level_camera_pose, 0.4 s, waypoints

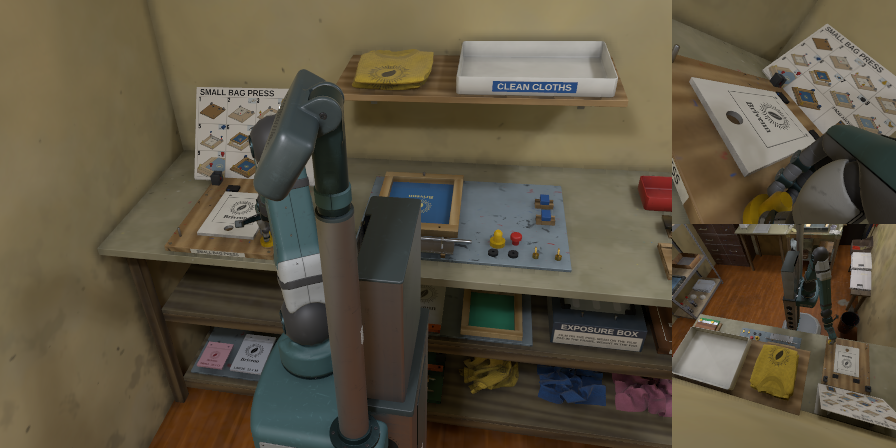R -263 951 1346, -9 99 15, -20 -16 97, 13, tips 15 31 124, 21 58 125, 4 60 125. Base. Camera 1004, -4 57 82, 100 7 0
R434738586491599515480484597013t500500500i500500500m500500500 B500500500

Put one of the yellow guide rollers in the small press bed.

R434738586491599515480484597024t500493500i500508500m500507500
